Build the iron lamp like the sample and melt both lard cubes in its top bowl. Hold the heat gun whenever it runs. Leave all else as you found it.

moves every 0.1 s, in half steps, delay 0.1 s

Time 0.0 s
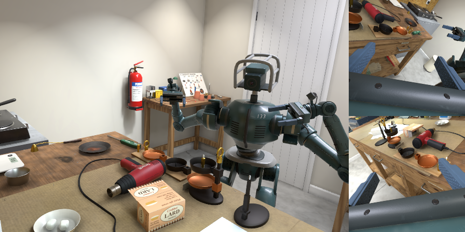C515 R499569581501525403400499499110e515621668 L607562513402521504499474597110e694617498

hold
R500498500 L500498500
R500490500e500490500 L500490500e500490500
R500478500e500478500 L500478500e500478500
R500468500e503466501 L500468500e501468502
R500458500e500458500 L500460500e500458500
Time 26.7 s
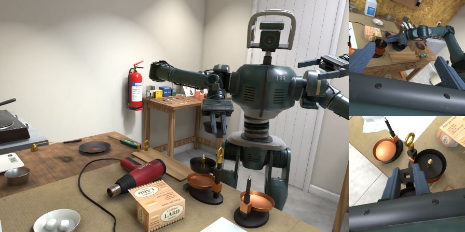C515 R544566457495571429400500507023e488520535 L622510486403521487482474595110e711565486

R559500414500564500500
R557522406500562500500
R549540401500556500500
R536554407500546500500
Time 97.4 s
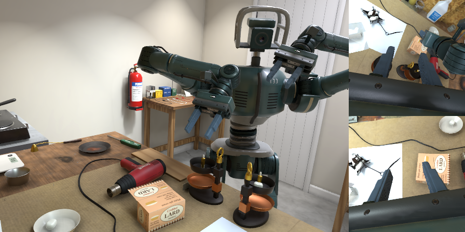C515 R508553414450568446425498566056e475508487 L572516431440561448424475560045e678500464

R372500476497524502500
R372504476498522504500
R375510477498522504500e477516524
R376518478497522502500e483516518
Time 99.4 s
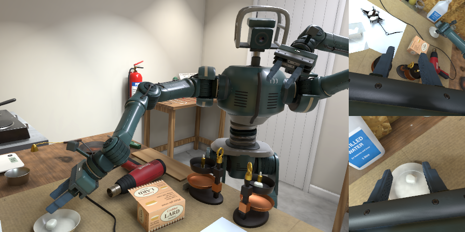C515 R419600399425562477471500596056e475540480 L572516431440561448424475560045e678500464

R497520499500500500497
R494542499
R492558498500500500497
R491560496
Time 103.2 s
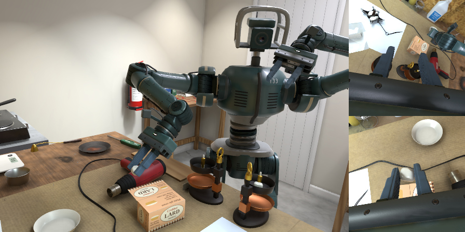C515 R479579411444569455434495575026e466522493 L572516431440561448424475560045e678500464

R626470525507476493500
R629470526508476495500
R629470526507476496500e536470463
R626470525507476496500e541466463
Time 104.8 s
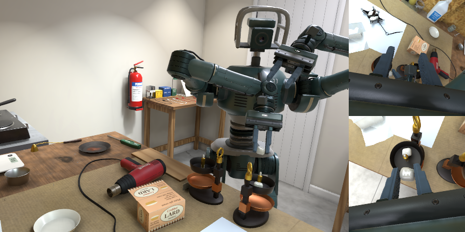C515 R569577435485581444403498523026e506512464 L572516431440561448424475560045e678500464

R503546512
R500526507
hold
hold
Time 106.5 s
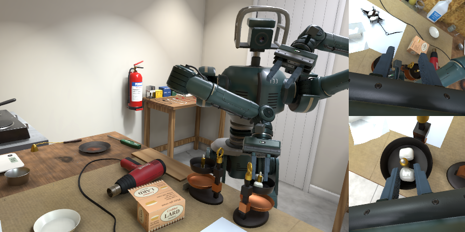C515 R567594426486581444403498522026e505522462 L572516431440561448424475560045e678500464

R500500500
hold
R500500500500500500507
hold
hold
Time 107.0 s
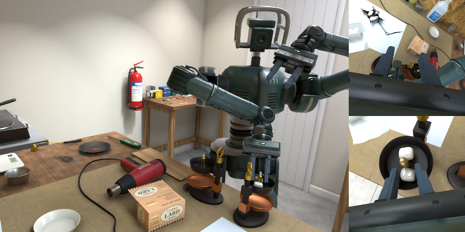C515 R567594426486581444403498522033e505522462 L572516431440561448424475560045e678500464

hold
hold
hold
R501484506
R503466512500500500515
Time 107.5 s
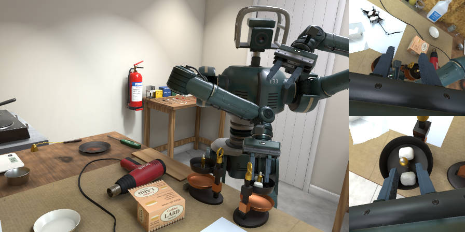C515 R567594427486581444403498522033e505522462 L572516431440561448424475560045e678500464

R503448517e496464509
R504440518
R504446514
R503460508
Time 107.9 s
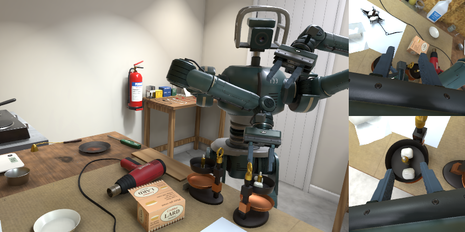C515 R568582430486581443403499522048e504514464 L572516431440561448424475560045e678500464

R501478502
R500494500
hold
hold
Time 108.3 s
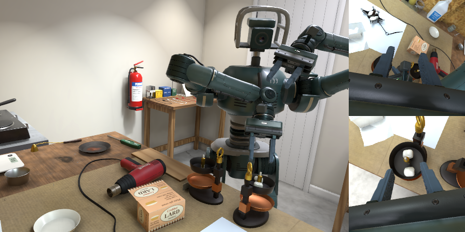C515 R568578431486581444403498522048e504513465 L572516431440561448424475560045e678500464

R490474504498498501520
R479446511497494499500
R462418519496490498500
R449402524496488498500e428454562
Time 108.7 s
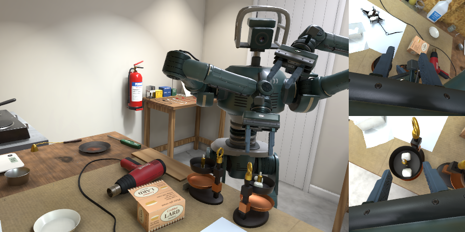C515 R564568433489580442402499518067e497508469 L572516431440561448424475560045e678500464

R436396530496486498500
R429402537493484497500
R419416541493480497500
R410428544493478497500
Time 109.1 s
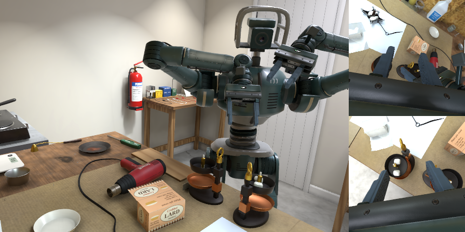C515 R549547440498578437400502506068e476504488 L572516431440561448424475560045e678500464

R401442550491478496500
R396456553491476496500
R393470555491474496500
R393482555491474496500
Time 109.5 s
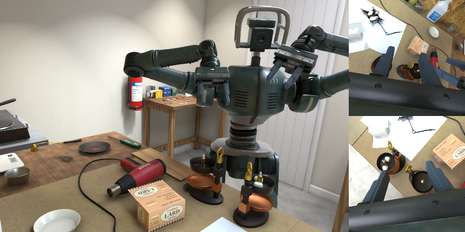C515 R527537452512573433401505488068e456520519 L572516431440561448424475560045e678500464

R391496556490474495500
R391506556490474495500e506620654
R391516556491474496500
R393528555491474496500
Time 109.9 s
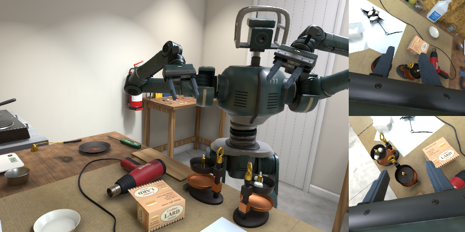C515 R503538464528567431406507468068e455545552 L572516431440561448424475560045e678500464

R396546553491476496500e552590595
R401560550492478498500e554580575
R411574546492480498500e554568556
R419586543492480498500e550554547
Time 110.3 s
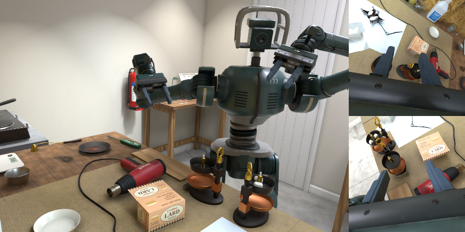C515 R482550475542562433412508452068e467563570 L572516431440561448424475560045e678500464

R429596537494482499500e545544538
R436604533496486500500e540538527
R444610528496488500500e535534518
R452614525496488500500e529530513
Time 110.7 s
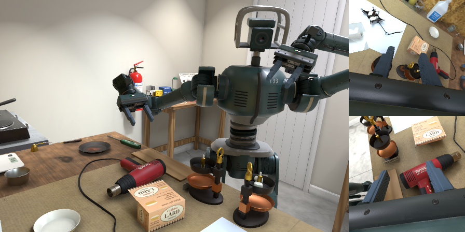C515 R469572482550558436419507442068e476572576 L572516431440561448424475560045e678500464

R457608522497490499500e520524506
R465596519497492499500e509506506
R473572514498494501500e501490509
R482546509e497488507
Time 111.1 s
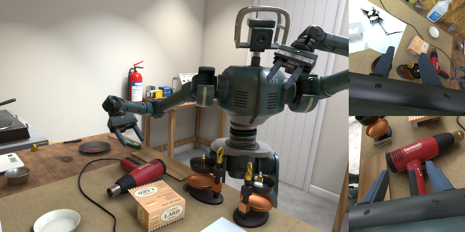C515 R461593487555556438423506437068e478574577 L572516431440561448424475560045e678500464

R490522504
R498508501500500500500
hold
R500498500
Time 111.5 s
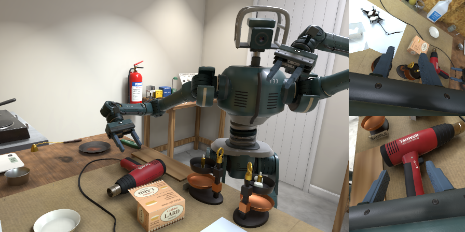C515 R460595487555556438423506436068e478574578 L572516431440561448424475560045e678500464

hold
hold
R502518499500500500494e498492504
R502538496e494484506
R502554496e495488503
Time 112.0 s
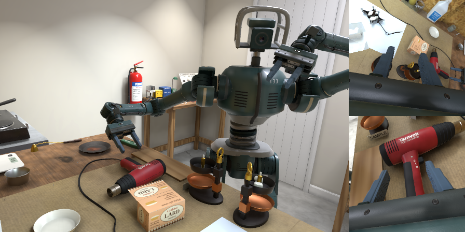C515 R460599487555556438423506436062e478572578 L572516431440561448424475560045e678500464

R502564496e494488501
R504566495
R503562498
R502550499500498500500
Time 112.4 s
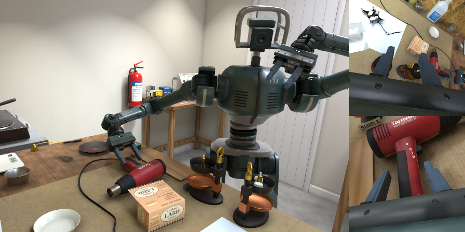C515 R461613486556556438423506436062e477572578 L572516431440561448424475560045e678500464

R501536497500498500460
R501518497501500502460
R502506499501500502460
R503500501500500500460
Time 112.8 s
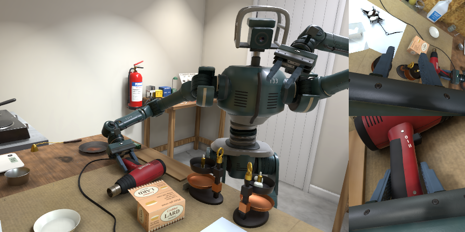C515 R461618486556556439424506436045e477573577 L572516431440561448424475560045e678500464

R500498500500500500490
R500498500500500500490
R500500500500500500490
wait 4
R502480499502500503500
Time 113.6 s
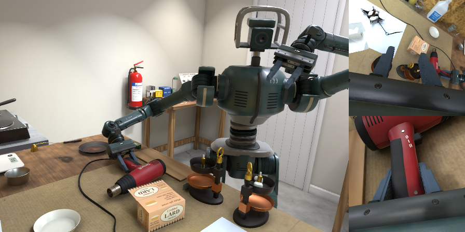C515 R461618486556556439424506436044e477573577 L572516431440561448424475560045e678500464

R504458495505500511500
R506440491514498522500e485460514
R508434490523496533500e476446508
R511436488528496537500e468438498
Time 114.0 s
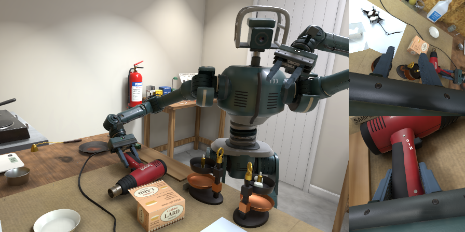C515 R462609485548568444423502436045e474564579 L572516431440561448424475560045e678500464

R513438487528498537500e465442486
R515436486529498536500e463448474
R515428486527498532500e460454459
R511424488519498523500
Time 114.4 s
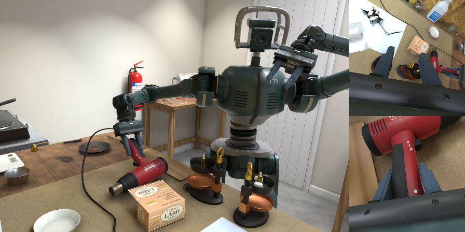C515 R465596482525590465425495434044e465552573 L572516431440561448424475560045e678500464

R509426492510498515500
R507438496503498508500
R503458498
R501476497497500499500
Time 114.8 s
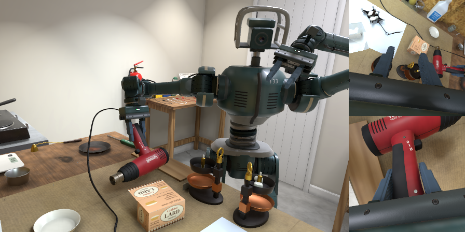C515 R466582481515595474427493432044e461548568 L572516431440561448424475560045e678500464

R499490498
hold
hold
hold
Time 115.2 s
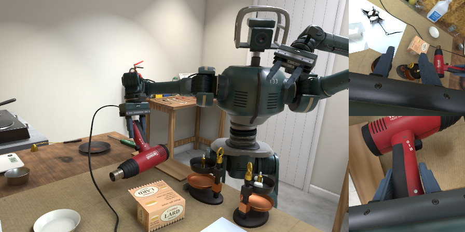C515 R466581480515595474427493432044e461547567 L572516431440561448424475560045e678500464

R504486500501502490500 L489512512499494498474
R509476499507504481500 L476528526501486497500
R512468497511506472500e487496471 L459546544502478496500e440460498
R517462497515508467500e485494465 L448556553503472493500
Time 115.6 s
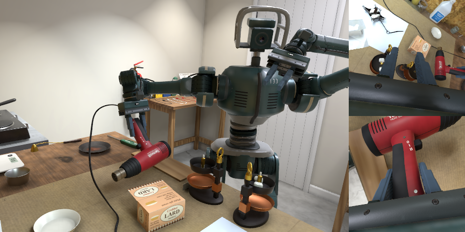C515 R468577480526595480425506434044e459546563 L567522436446562443418476552023e672496464

R520456495517508463500 L447556554503470493500
R522454493517508463500 L456550546501474494500
R524452490516508462500 L470538535502480496500
R528450488516508462500 L480524524502488499500
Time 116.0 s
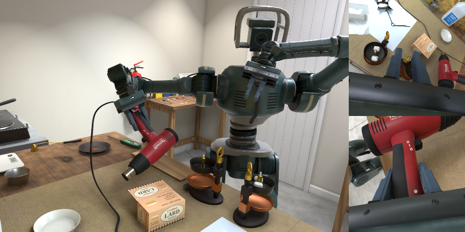C515 R472568479550586491427536442044e456543555 L557533446460565435409479535019e652488463

R530446484517508463500 L491510512502494499500
R532446483517508463500 L498502504
R536444478517508463500
R540440470518508461500
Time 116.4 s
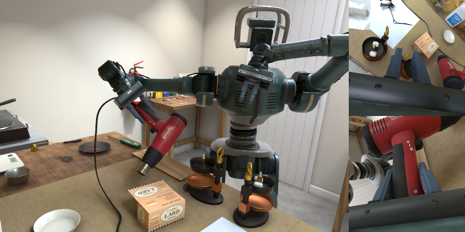C515 R479558475570571499437562453044e454539546 L556534447462566435408480532019e648487464

R547434462518508461500
R554430455517508463500
R562428448514508465500
R565428441513506468500
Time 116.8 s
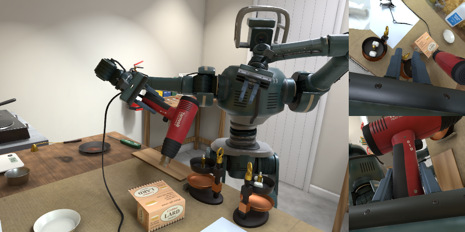C515 R490544465586550503453582467044e453535535 L556534447462566435408479533019e648487464

R565430438513506471500
R565430438513506471500
R565430438512506469500e508478445
R564434439512506469500e511476449 L501500502
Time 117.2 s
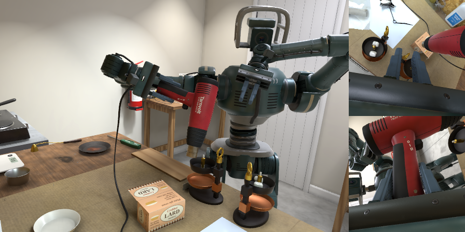C515 R504530451595532504470593479044e454530522 L556534447462566435408479533019e648487464

R564442444513506471500
R566456452513506471500
R563480465511506472500
R560504479511506472500
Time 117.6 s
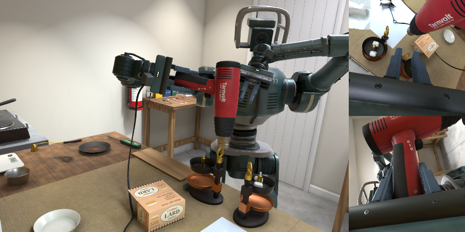C515 R519521441599513502487599490044e456528513 L556534447462566435408479533019e648487464

R556528491510506475500
R550542502510504478500
R538540507506502482500
R525528510503502489500
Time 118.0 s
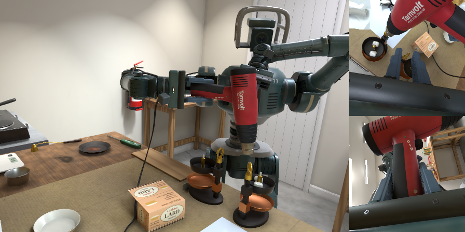C515 R529529440600498499502600499044e456532513 L556534447462566435408479533019e648487464

R511512507
R503502505497500495500
hold
hold
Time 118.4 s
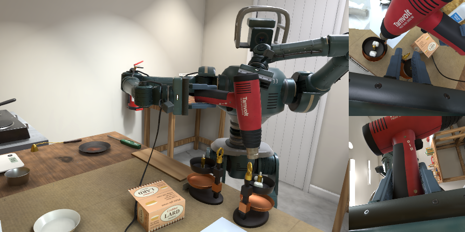C515 R531531440600497498503600499044e455532514 L556534447462566435408479533019e648487464

hold
hold
R508492502 L497502495493502500500
R517492504 L492506491486506500500
R518492506 L487512487477510500500
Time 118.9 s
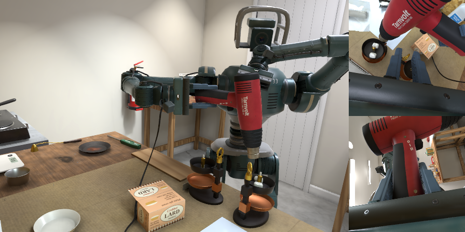C515 R532531441600497498503600499044e455532513 L555535446461562432408481536019e648488464

R515492505497498495500 L484514482471514499500
L480514479468516498500
R504494502 L480514479467516499500e482502497
R501496502497500495500 L480514479468514498500
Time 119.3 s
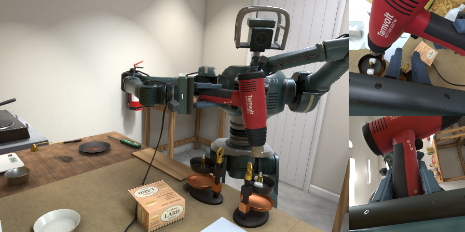C515 R535530441600497499503600499044e456532513 L551538442454546424413492548019e645489463

L478512476471512499500
R500496500499500494500 L475510471478510499500
R500496500 L474504466488506500500
R501496502497500495500 L479496470496502500500
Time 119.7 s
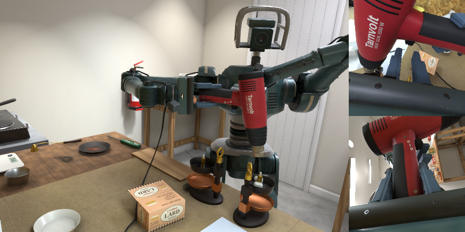C515 R535530441600495499505600499044e456532513 L546540435448534421417501555019e641492460

R499496503 L484494477
L492492486
hold
hold
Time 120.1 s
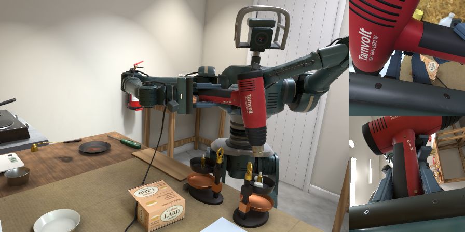C515 R534530441600495499505600498044e455532513 L543539432448534421417501555019e640492460

hold
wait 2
R501494502
L499500503
hold
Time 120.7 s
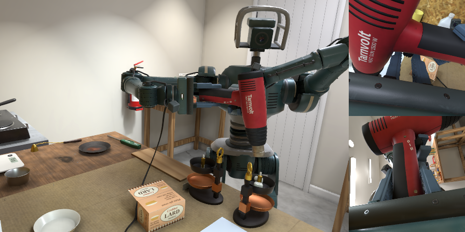C515 R535530441600495499505600498044e455532513 L544539432448534421417501555019e640492460

hold
hold
L494500506e493494504
L487500510e485494507
L481500514
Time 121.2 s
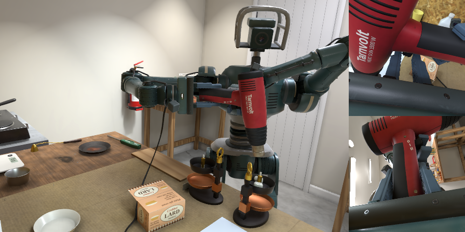C515 R534530441600496499504600499044e455532513 L543539433449534421416501554020e638492461

R503494501 L477498516
L480498517
L483498515
L487498510
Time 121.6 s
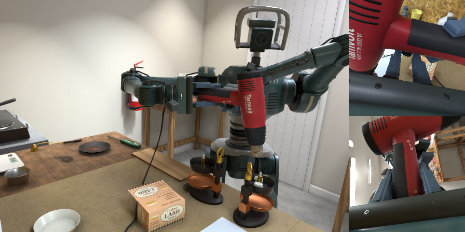C515 R534530441600496499504600498044e455533513 L539539435449534421416501555020e634492461

L494500506
L502502503
L509502506
L519504519
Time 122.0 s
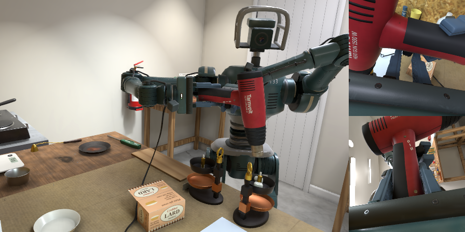C515 R534530442600496499504600499044e455533513 L540539436449534421416501555019e635492461

L526504534
L532496537507498500500e520484509
L536490532517492501500e528480511
L540486522526488500500e534484509
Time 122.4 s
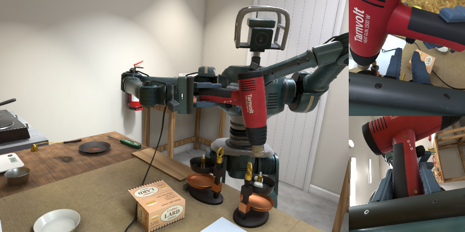C515 R534530441600495499505600498044e455533513 L546539443450538422415497553019e639489462

L538484516531486500500e538488507
L537484515532484502500e538490507
L538484516532484502500
L534484517529488501500
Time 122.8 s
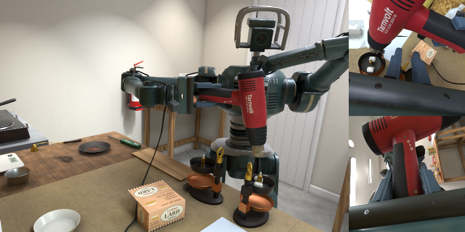C515 R534530441600495499505600498044e455533513 L555536446458555428410485541019e647487464

L527486514524490501500
L520490509519492500500
R500496500 L515494505512494500500
L508498505506496499500
